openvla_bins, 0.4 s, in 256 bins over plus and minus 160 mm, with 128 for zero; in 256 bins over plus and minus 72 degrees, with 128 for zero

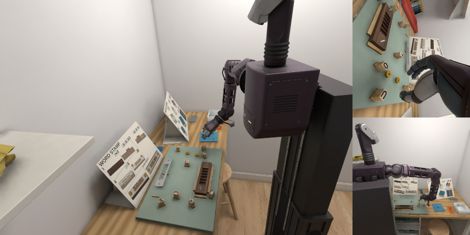R 190 117 1260, -34 70 62, -70 25 -66, 37, tips 13 15 104, 20 64 105, 5 65 105, -8 34 55, -18 33 50. Base. Camera 835, -11 -89 -45

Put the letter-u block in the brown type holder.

128 133 131 128 127 128 127 128 124 128 128 131 128 128 130 129 128 128 128 128 129 128 128 128 128
